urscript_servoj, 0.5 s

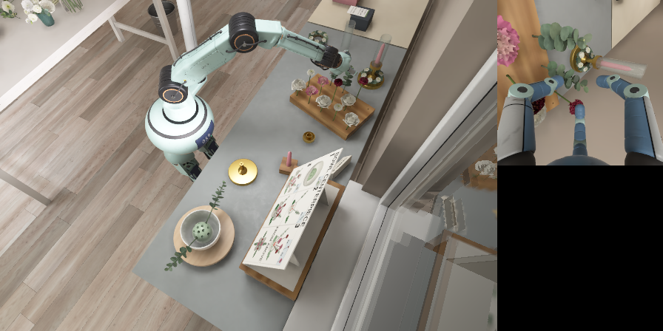R joints -34 44 73 51 30 -46, 564 513 224, 24 68 -70, 68 39 62, 58, tips 0 -37 147, 31 18 147, -32 18 147. Torso joints 303. Base. Camera 760 -616 1236, -30 40 -87, 87 49 -7
servoj([-0.5931, 0.7717, 1.2684, 0.8979, 0.5176, -0.8047])
rq_move(152)
set_thumb([0.000, -0.037, 0.147])
set_index([0.031, 0.018, 0.147])
set_middle([-0.032, 0.018, 0.147])
set_torso([0.303])
set_base([0.000, 0.000, 0.0000])

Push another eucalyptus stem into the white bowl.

servoj([-0.5968, 0.8032, 1.2566, 0.9272, 0.5020, -0.8361])
set_index([0.032, 0.019, 0.147])
set_middle([-0.032, 0.019, 0.146])
